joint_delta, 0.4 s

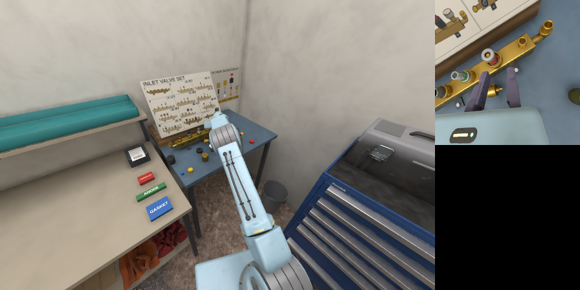R joints -10 58 -25 59 51 24 132, 878 -7 940, 78 2 -63, 3 -100 0, 31. Torso joints 460. Head -13 38. Camera 23 165 1459, 76 -18 -62, -23 -97 0

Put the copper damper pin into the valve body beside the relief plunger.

R583443677622590348360500 E500499
